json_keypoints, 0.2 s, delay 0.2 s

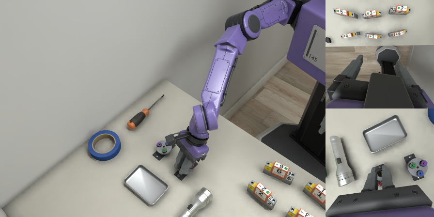R 720 -38 46, 42 0 -91, 0 -100 0, 17. L 397 231 230, 0 0 -100, 0 -100 0, 94. Camera 1011 392 985, -31 -55 -78, -83 56 -6
{"right": {"points": [668.7, -38.5, 154.6, 719.6, -20.1, 45.9, 719.5, -56.9, 45.9]}, "left": {"points": [397.0, 231.3, 349.6, 397.3, 174.1, 229.7, 397.4, 288.1, 229.5]}}

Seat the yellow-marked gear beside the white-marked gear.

{"right": {"points": [668.8, -38.4, 147.2, 719.7, -28.4, 38.5, 719.7, -48.4, 38.5]}, "left": {"points": [397.1, 231.2, 349.6, 397.3, 174.1, 229.7, 397.4, 288.1, 229.6]}}
